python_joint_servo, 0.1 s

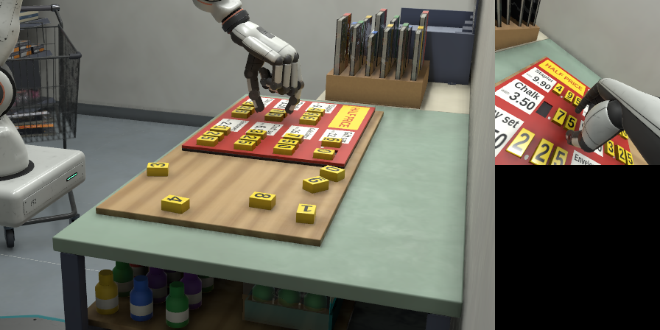R joints -36 11 106 -51 43 54, 600 305 920, 4 1 -100, 100 -4 4, 29, tips 21 32 177, 22 101 178, 9 62 104, -14 58 90, -31 57 82. Torso joints 396. Base. Camera 949 -1244 1319, -24 91 -33, 96 26 2
arm.servo_j([-0.627, 0.184, 1.856, -0.891, 0.751, 0.946])
arm.gripper.move(0.029)
arm.move_thumb(0.021, 0.032, 0.177)
arm.move_index(0.022, 0.101, 0.178)
arm.move_middle(0.009, 0.062, 0.104)
arm.move_ring(-0.014, 0.058, 0.090)
arm.move_little(-0.031, 0.057, 0.082)
torso.move(0.396)
base.move(0.000, 0.000, 0.000)

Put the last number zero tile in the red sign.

arm.servo_j([-0.603, 0.168, 1.838, -0.864, 0.778, 0.889])
arm.move_index(0.021, 0.101, 0.178)
arm.move_middle(0.009, 0.062, 0.105)
arm.move_ring(-0.014, 0.058, 0.092)
arm.move_little(-0.030, 0.057, 0.084)
